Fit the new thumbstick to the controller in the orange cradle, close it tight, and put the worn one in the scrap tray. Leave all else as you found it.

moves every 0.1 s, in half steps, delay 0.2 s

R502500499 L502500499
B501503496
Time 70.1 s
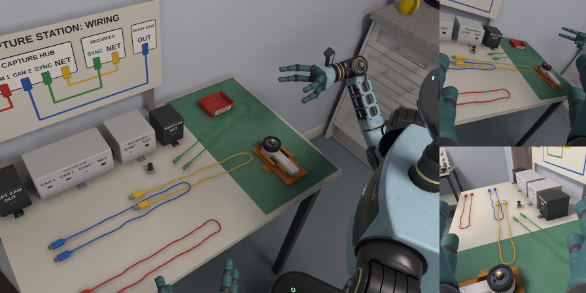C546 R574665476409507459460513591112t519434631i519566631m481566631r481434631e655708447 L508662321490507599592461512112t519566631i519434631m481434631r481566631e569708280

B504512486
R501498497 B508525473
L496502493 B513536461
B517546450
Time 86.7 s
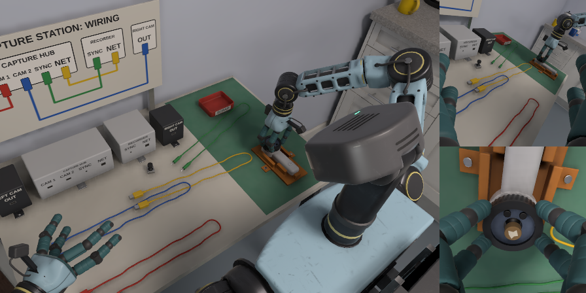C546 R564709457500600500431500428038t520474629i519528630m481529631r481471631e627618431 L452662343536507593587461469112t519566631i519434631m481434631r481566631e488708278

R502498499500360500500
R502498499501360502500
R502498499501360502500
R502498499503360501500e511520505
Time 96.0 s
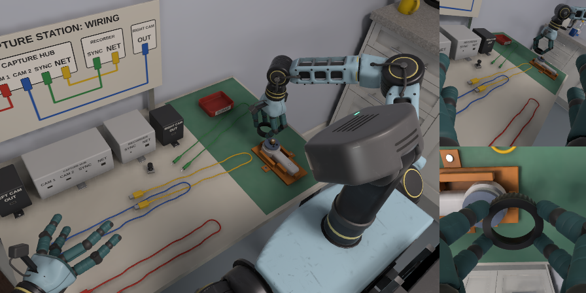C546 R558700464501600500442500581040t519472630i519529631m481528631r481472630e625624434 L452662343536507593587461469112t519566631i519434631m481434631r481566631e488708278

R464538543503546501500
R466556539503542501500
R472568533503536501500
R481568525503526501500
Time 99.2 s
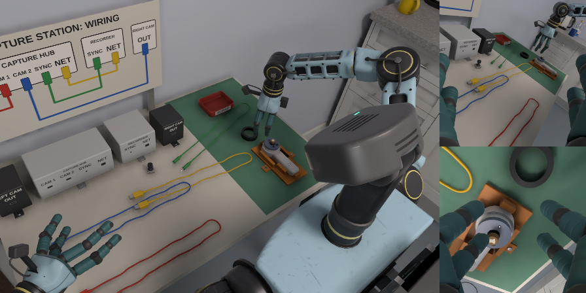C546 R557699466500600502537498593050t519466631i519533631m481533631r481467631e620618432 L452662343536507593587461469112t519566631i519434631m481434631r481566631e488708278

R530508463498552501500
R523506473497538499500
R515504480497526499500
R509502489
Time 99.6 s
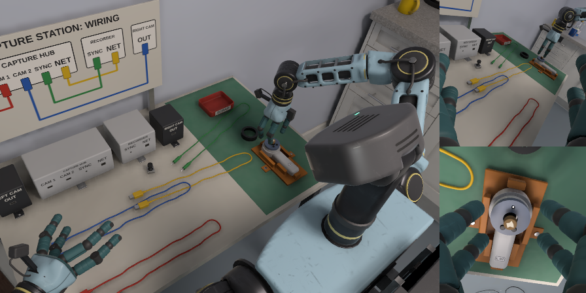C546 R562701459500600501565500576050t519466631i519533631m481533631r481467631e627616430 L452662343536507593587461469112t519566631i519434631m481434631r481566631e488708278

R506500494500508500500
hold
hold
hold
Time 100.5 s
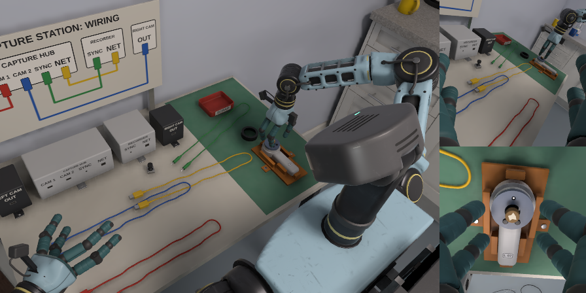C546 R564702457500600500574500568047t519468631i519531631m481532631r481469631e629616429 L452662343536507593587461469112t519566631i519434631m481434631r481566631e488708278

R500532500
R502528499
hold
R502508499
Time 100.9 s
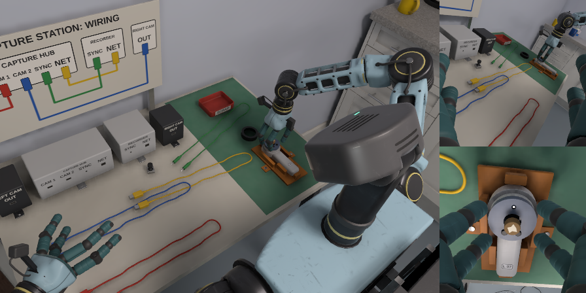C546 R564708457500600500573500568044t519469631i519530631m481530631r481470631e627617430 L452662343536507593587461469112t519566631i519434631m481434631r481566631e488708278

hold
Rt500505500i500495500m500496500r500504500
hold
Rt500505500m500496500r500505500
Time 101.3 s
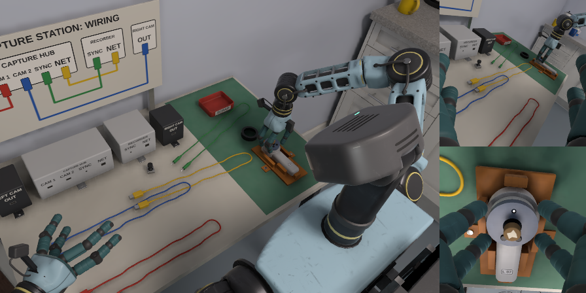C546 R564710457500600500574500568045t519469631i519531631m481530631r481470631e626618431 L452662343536507593587461469112t519566631i519434631m481434631r481566631e488708278

Rt500505500i500495500m500496500r500504500
Rt500505500i500495500m500496500r500504500
Rt500501500i500499500m500500501r500500501
Rt500503499i500495499m500495499r500505499
Rt500507497i500490497m500489497r500511497
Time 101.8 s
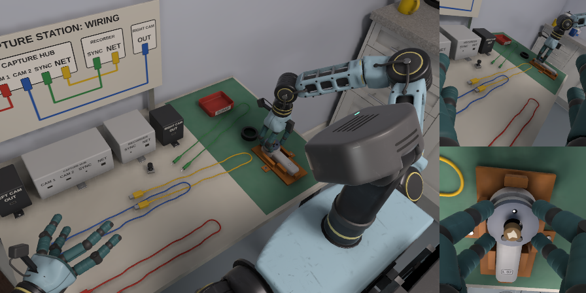C546 R564710457500600500574500568033t519476632i519525631m481527631r481474631e626618431 L452662343536507593587461469112t519566631i519434631m481434631r481566631e488708278

Rt500507498
R501496497r500509498
R501492497
R501486497
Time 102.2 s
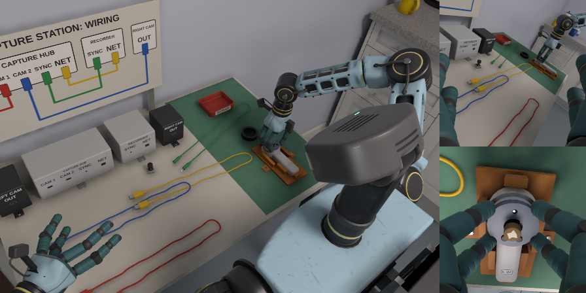C546 R564710457500600500574500568031t519477631i519524631m481526631r481475631e626618431 L452662343536507593587461469112t519566631i519434631m481434631r481566631e488708278

R502480499m500491498
R502476499
R502472499
R502470499
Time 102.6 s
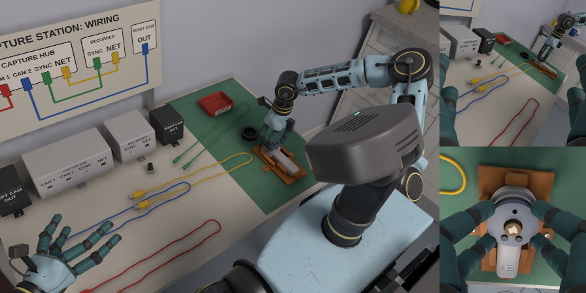C546 R564708457500600500574500568031t519477631i519524631m481526631r481475631e627617430 L452662343536507593587461469112t519566631i519434631m481434631r481566631e488708278

R502472499
hold
hold
R502496499
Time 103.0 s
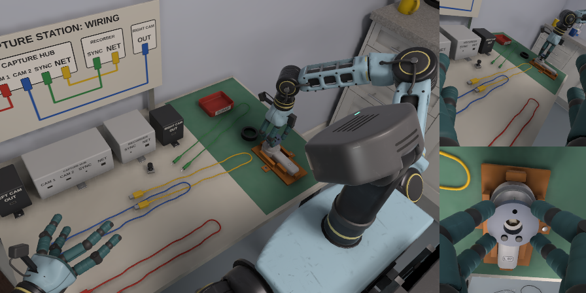C546 R564703457500600500574500568031t519477631i519524631m481526631r481475631e628616429 L452662343536507593587461469112t519566631i519434631m481434631r481566631e488708278

hold
hold
R494498509500498500500
R483496521499494498500
R466496542499488498500
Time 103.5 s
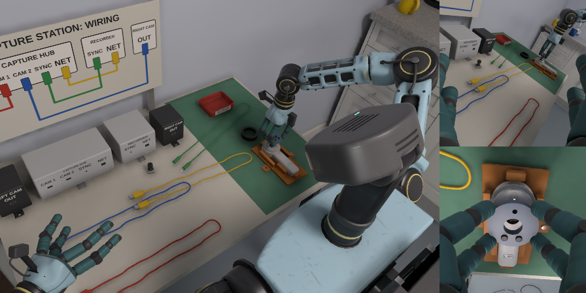C546 R564702457500600500573500568031t519477631i519524631m481526631r481475631e628616429 L452662343536507593587461469112t519566631i519434631m481434631r481566631e488708278

R449498561499482498500
R438510573500478500500
R436526577500478500500
R444546567500480500500
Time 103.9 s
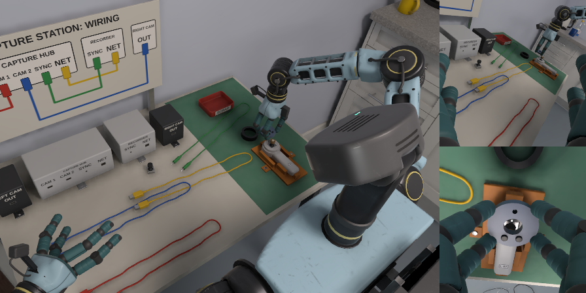C546 R559702463501600499570500572031t519477631i519524631m481526631r481475631e622617431 L452662343536507593587461469112t519566631i519434631m481434631r481566631e488708278

R455558552503484501500
R472558533503490501500
R486550519
R496538508
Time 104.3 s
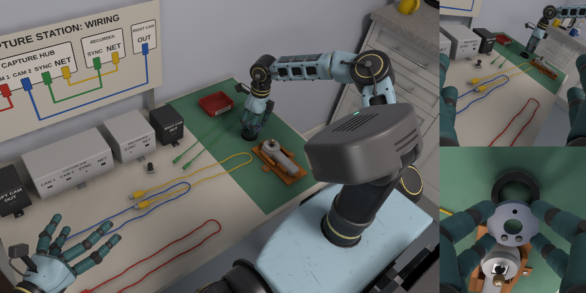C546 R549709475502600498561500580031t519477631i519524631m481526631r481475631e608624435 L452662343536507593587461469112t519566631i519434631m481434631r481566631e488708278

R501526502501498502500t500504499i500493498m500493498r500507498
Rt500501500i500498500m500498500r500502500
R502506499t500499500i500501500m500501500r500499500
Rt500497500i500503500m500503500r500497500
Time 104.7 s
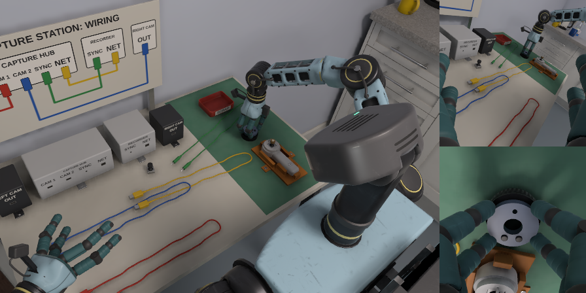C546 R548715477502600499559500581031t519477631i519524631m481526631r481475631e604628437 L452662343536507593587461469112t519566631i519434631m481434631r481566631e488708278

R502500499t500495500i500505500m500505500r500495500
Rt500493500i500506500m500506500r500494500
Rt500495500i500504500m500502500r500497500
Rt500498500
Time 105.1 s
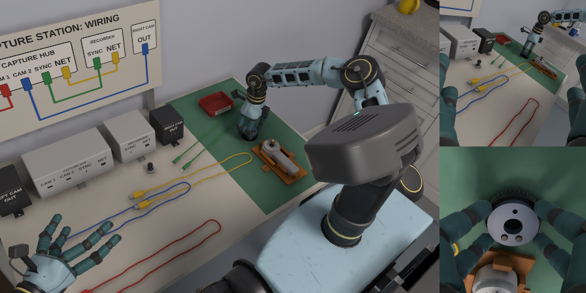C546 R548716477501600499559500581040t519472631i519528631m481530631r481471631e604628437 L452662343536507593587461469112t519566631i519434631m481434631r481566631e488708278

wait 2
R502482499t500505500i500495500m500495500r500505500
R503462498501500502500
R508432490504498507500t500505500i500495500m500495500r500505500
R517412479508494516500t500505500i500495500m500495500r500505500
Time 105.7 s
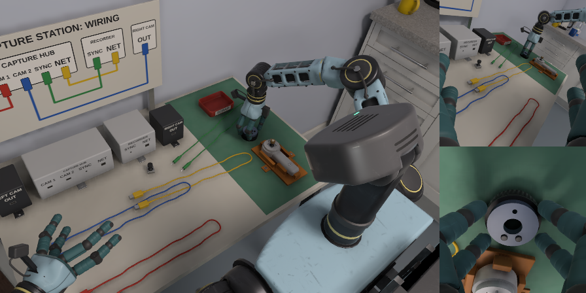C546 R548715477501600499559500581044t519470631i519530631m481530631r481470631e604628437 L452662343536507593587461469112t519566631i519434631m481434631r481566631e488708278

R527412468512490525500i500495500m500495500r500505500
R535424459516486535500i500495499m500495499r500505499
R540450452518484538500i500498500m500498500r500502500
R540470449520482540500t500503499i500496499m500496499r500505499
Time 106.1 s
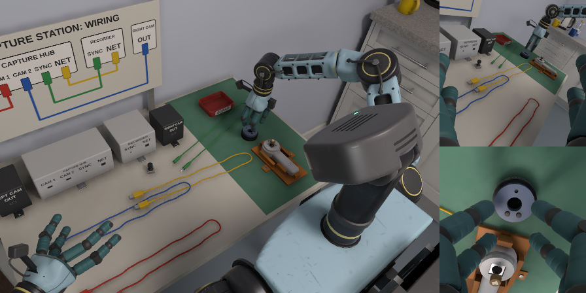C546 R549705475496600502558500582032t519476631i519525631m481525631r481475631e613621434 L452662343536507593587461469112t519566631i519434631m481434631r481566631e488708278

R539488447520482540500t499500500i500500501m500500501r500500501
R538498448520482540500r500499500e642578460
R536506449521484539500t500499501
R531512453521486534500i500501500
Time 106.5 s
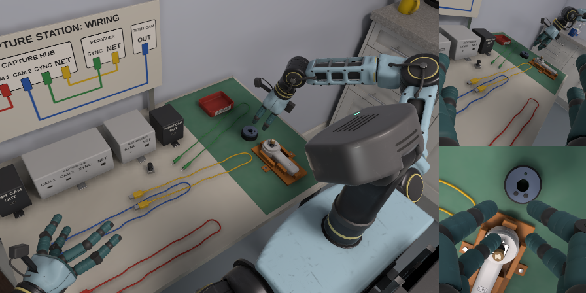C546 R556697468472595513549502587026t519479630i519521630m481521630r481480631e637621428 L452662343536507593587461469112t519566631i519434631m481434631r481566631e488708278

R521512459516488528500
R510508469512492521500
R504506481
hold
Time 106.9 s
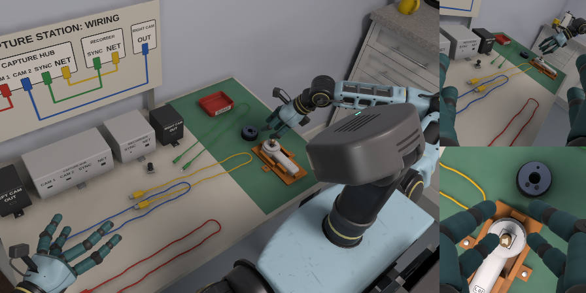C546 R561698460452585521541501591028t519478631i519522631m481522631r481478631e658643421 L452662343536507593587461469112t519566631i519434631m481434631r481566631e488708278

R502500496
hold
hold
hold
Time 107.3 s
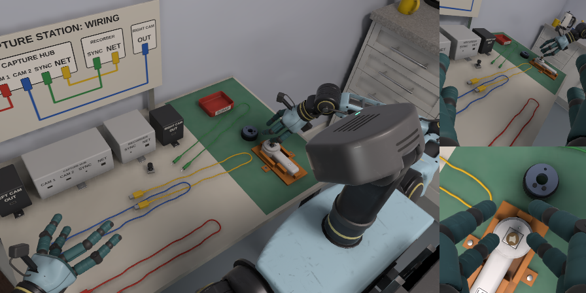C546 R561699458448582522539500592028t519478631i519522631m481522631r481478631e661659417 L452662343536507593587461469112t519566631i519434631m481434631r481566631e488708278

R501514497t500503499i500496499m500495499r500503500
R501528497t500507498i500491498m500490497r500508498e501512497
R501534497t500503500i500497500m500496499r500502500
R502530499t500499501i500502501m500503501r500499501
R501520497t500497501m500505501r500497501
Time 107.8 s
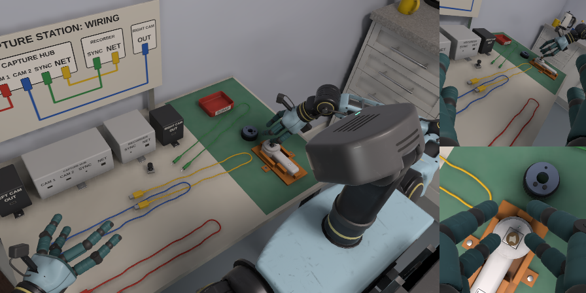C546 R561700458448582522539500592022t519481630i519519630m481518631r481481630e661659417 L452662343536507593587461469112t519566631i519434631m481434631r481566631e488708278

hold
hold
Rt500506500i500495500m500495500r500505500
Rt500506500m500495500r500505500
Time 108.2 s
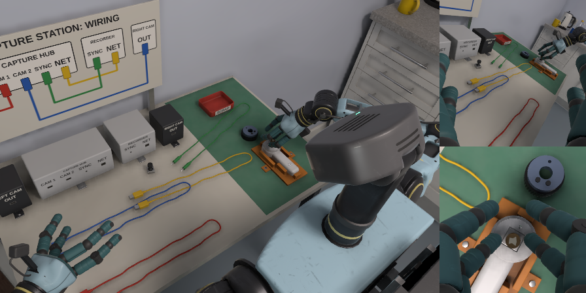C546 R561704458448582522539500592024t519480631i519520631m481520631r481480631e661660417 L452662343536507593587461469112t519566631i519434631m481434631r481566631e488708278

Rt500506500i500494500r500505500
Rt500506500i500495500m500495500r500505500
Rt500506500i500495500r500505500
Rt500506500i500495500m500501500r500501500
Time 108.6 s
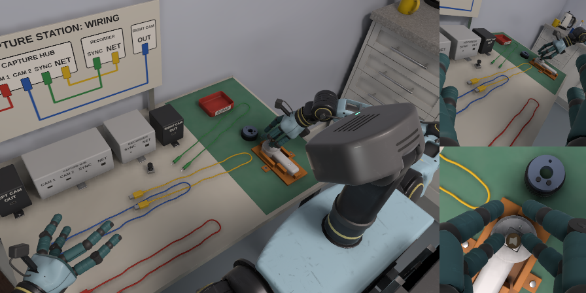C546 R561704458448582522539500592014t519485631i519516631m481516631r481484631e661660417 L452662343536507593587461469112t519566631i519434631m481434631r481566631e488708278

Rt500506500i500495500m500501500r500499500
Rt500505500i500495500
R502498499i500495500
R502490499t500503498i500496498m500495498r500505498
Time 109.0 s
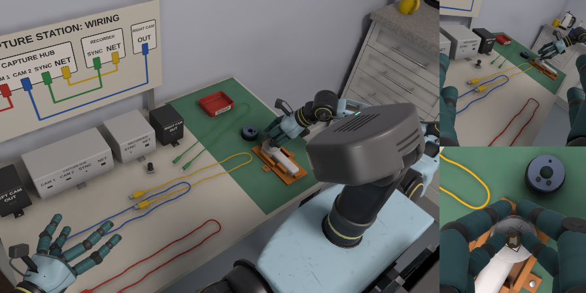C546 R561704458448582522539500592001t519493631i519510631m481516631r481486631e661660417 L452662343536507593587461469112t519566631i519434631m481434631r481566631e488708278

R502480499t500506497i500491496m500489497r500511497
R502472499t500504498i500494497m500493498r500508498
R502468499i500495498
R502468499r500506498
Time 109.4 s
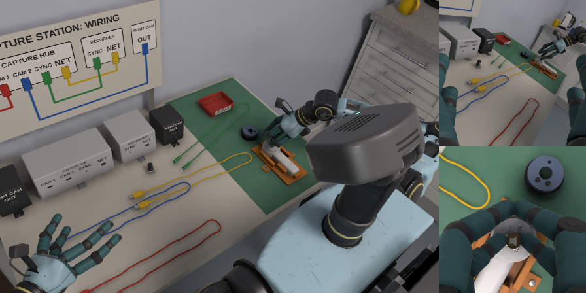C546 R561703458448582522539500592000t519495631i519508631m481514631r481487631e661660417 L452662343536507593587461469112t519566631i519434631m481434631r481566631e488708278

R501470497
R502478499
Rt500503499i500496498
hold
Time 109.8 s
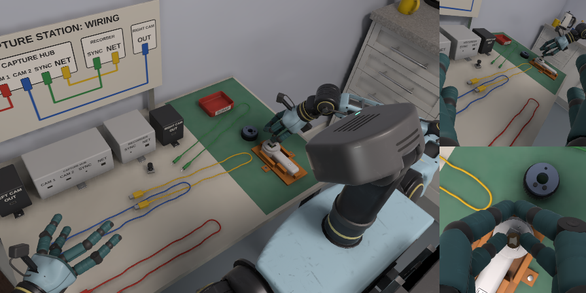C546 R561698458448582522539500592000t519495631i519508631m481514631r481487631e661659417 L452662343536507593587461469112t519566631i519434631m481434631r481566631e488708278

hold
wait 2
Rt500502498e499518498
Re495536496
R495496503t500502499i500496498e487524506
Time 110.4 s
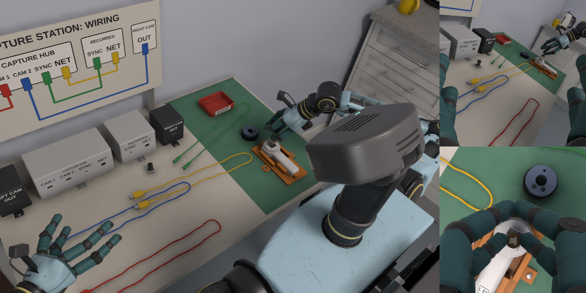C546 R561697458448582522539500592000t519495631i519508631m481514631r481487631e661659417 L452662343536507593587461469112t519566631i519434631m481434631r481566631e488708278

R483490514502504499500e483486521
R472486538502512499500e465508533
R455478562502520499500e427556546
R434478581500526500500
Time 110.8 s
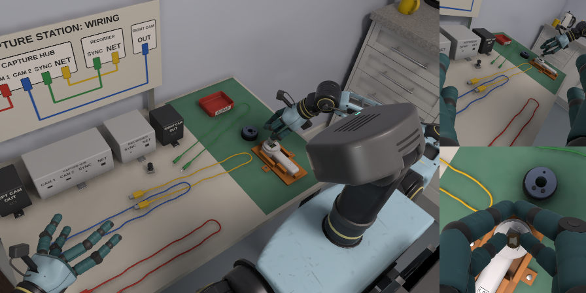C546 R560697459448582522540500592000t519495631i519508631m481514631r481487631e659662418 L452662343536507593587461469112t519566631i519434631m481434631r481566631e488708278

R417480592503530501500
R409488597503532501500
R405496600503532501500
R408504600506532501500
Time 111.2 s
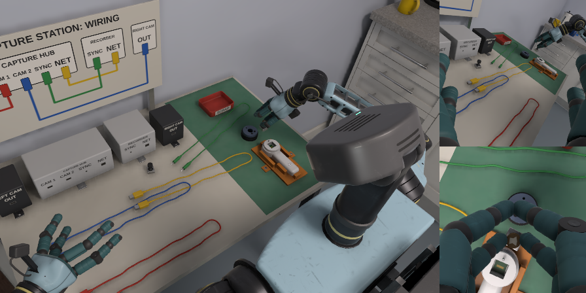C546 R552694471452583528551500586000t519495631i519508631m481514631r481487631e645673426 L452662343536507593587461469112t519566631i519434631m481434631r481566631e488708278

R409510602507534503500
R412514602508534504500
R412516602506534506500t500502499
R418516596506532506500i500497498
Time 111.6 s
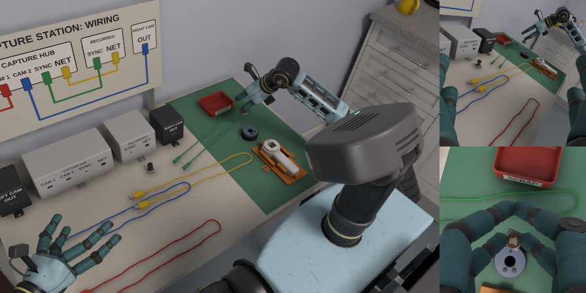C546 R536694488457582537565500576000t519495631i519508631m481514631r481487631e622677433 L452662343536507593587461469112t519566631i519434631m481434631r481566631e488708278

R424514587508528504500
R438512573508524504500
R453508556508520504500
R471506536
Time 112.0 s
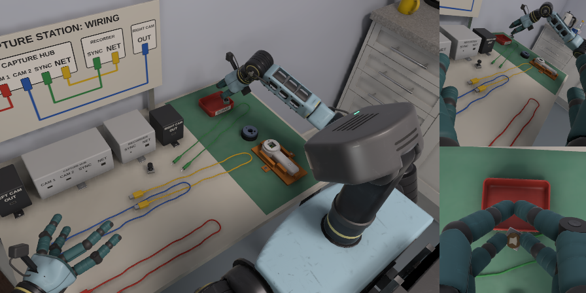C546 R522697505463581546578500563000t519495631i519508630m481514631r481487631e602673435 L452662343536507593587461469112t519566631i519434631m481434631r481566631e488708278

R486504519
hold
R501502502501502502500
hold
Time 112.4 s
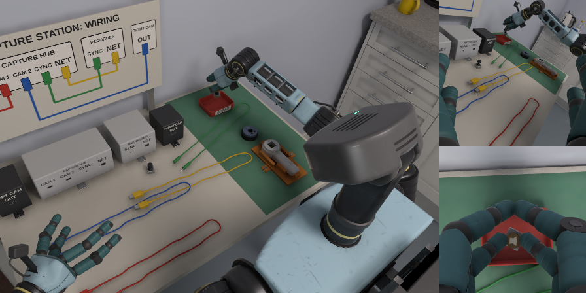C546 R516697512466579551582499557000t519495631i519508630m481514631r481487631e591669435 L452662343536507593587461469112t519566631i519434631m481434631r481566631e488708278

hold
hold
hold
R502512499
R503526501
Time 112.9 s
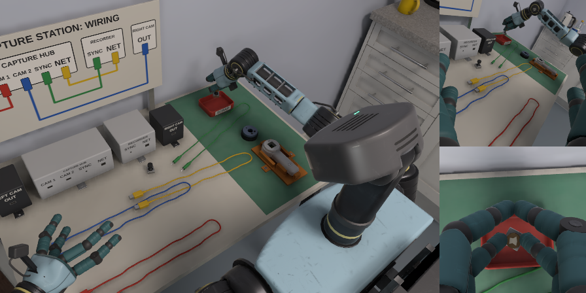C546 R516698513466579552583500556000t519495631i519508630m481514631r481487631e591669434 L452662343536507593587461469112t519566631i519434631m481434631r481566631e488708278

R503544501
R503554498
R503552498
R503542498
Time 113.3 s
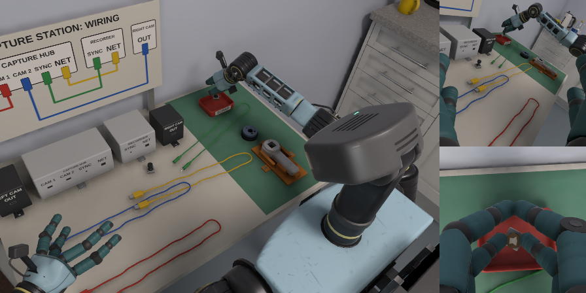C546 R516703513466579551583500556000t519495631i519508630m481514631r481487631e591670434 L452662343536507593587461469112t519566631i519434631m481434631r481566631e488708278

R503530498497500499500
R502522499
Rt500497500i500501500m500497499r500503499
R502506499500500500500t500489501i500508501m500502500r500497500
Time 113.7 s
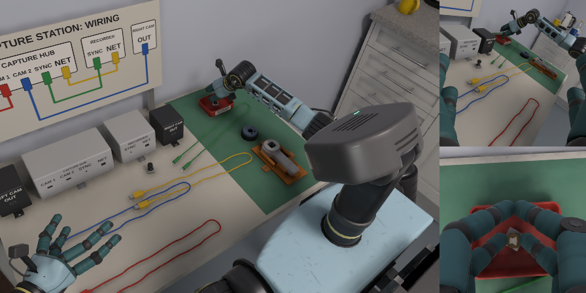C546 R516710513466579551583500556000t519495631i519508630m481514631r481487631e591673433 L452662343536507593587461469112t519566631i519434631m481434631r481566631e488708278

Rt500484501i500513501m500506500r500493500
Rt500487500m500506500r500493500
hold
Rm500502500
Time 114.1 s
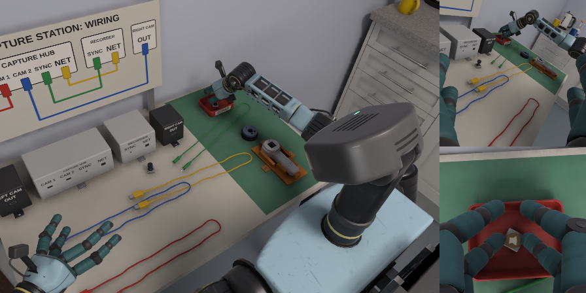C546 R516711513466579551583500556018t519482632i519517631m481518631r481483631e591673433 L452662343536507593587461469112t519566631i519434631m481434631r481566631e488708278

hold
hold
Rt500501500i500499500
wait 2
R502482499t500491500i500509500m500509500r500491500e493500497
R501462494
R500438478500498500500
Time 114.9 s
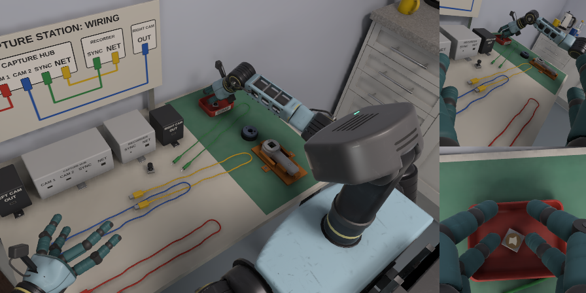C546 R516711513466579551583500556026t519479631i519521631m481521631r481479631e591673433 L452662343536507593587461469112t519566631i519434631m481434631r481566631e488708278

R501422458500496500500
R500432425499492498500
R499452397498488497500
R497474377498486497500
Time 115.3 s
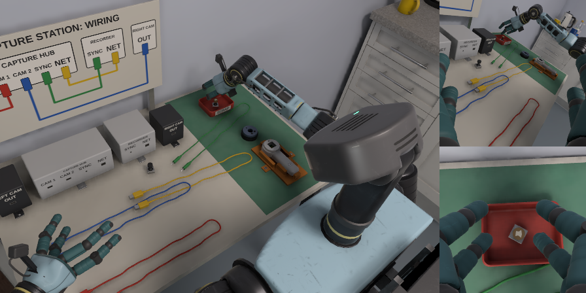C546 R515701509465579550582500557043t519470631i519529631m481529631r481471632e592673433 L452662343536507593587461469112t519566631i519434631m481434631r481566631e488708278

R493484367496484498500
R486490365496484498500
R480494366495484496500e511528488
R468496370495484496500e490526485
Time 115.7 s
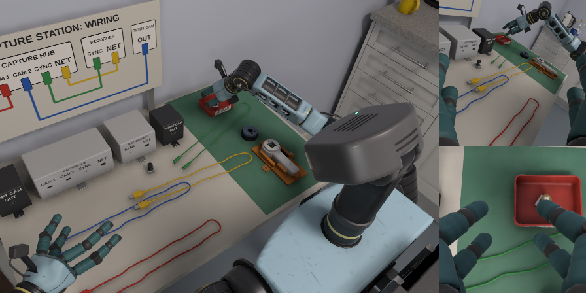C546 R514696490463580548578499563043t519470631i519530631m481530631r481470632e600677434 L452662343536507593587461469112t519566631i519434631m481434631r481566631e488708278

R458500372496482498500
R442502378496482498500
R432506384496482498500
R420508392496484498500
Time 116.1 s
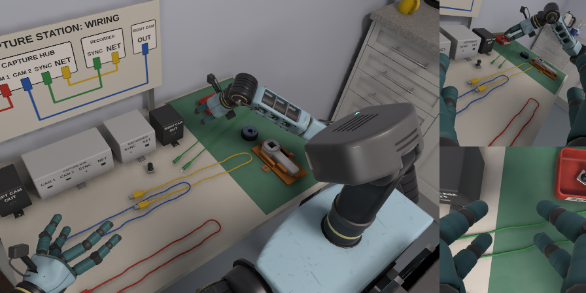C546 R510696472460581544573499569044t519470631i519530631m481530631r481470632e601681432 L452662343536507593587461469112t519566631i519434631m481434631r481566631e488708278

R412510400497484499500
R403512409497484499500
R398512416498484501500e420480477
R394514421498484501500
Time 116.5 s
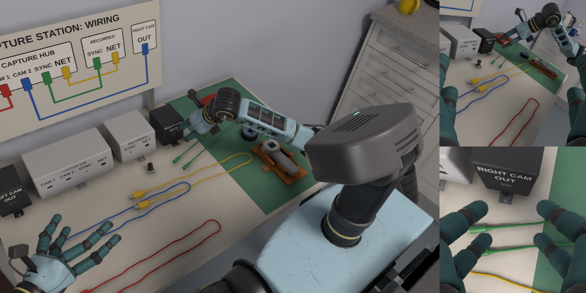C546 R495697452457582538565499576044t519470631i519530631m481530631r481470632e591682429 L452662343536507593587461469112t519566631i519434631m481434631r481566631e488708278

R395514426498486501500e419466472
R403512435499486503500e423464472
R416510443501488502500
R437508456499490503500
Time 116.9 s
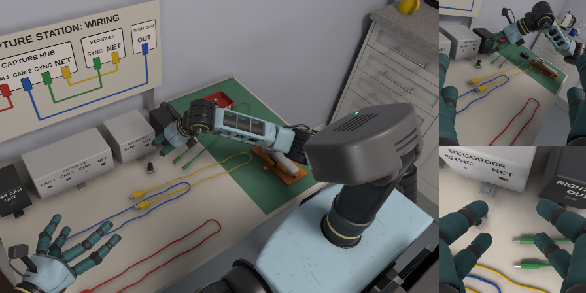C546 R480700440455583534559499580044t519470631i519530631m481530631r481470632e578678424 L452662343536507593587461469112t519566631i519434631m481434631r481566631e488708278

R454506468
R475502481499496503500
R489500491
hold
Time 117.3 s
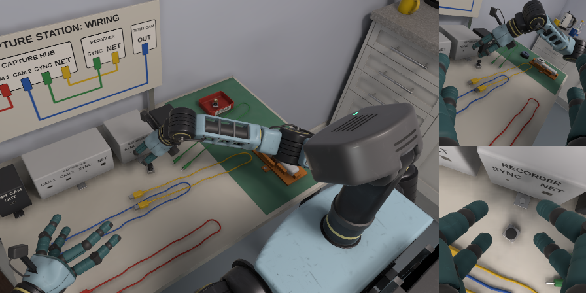C546 R467702432453582531555500584044t519470631i519530631m481530631r481470632e568674420 L452662343536507593587461469112t519566631i519434631m481434631r481566631e488708278

hold
hold
R504506502499504498500t500505500i500494500m500495500r500506500
R503516505498510497500e493492497
R502528506497518495500t500505500i500494500m500495500r500506500e487486494
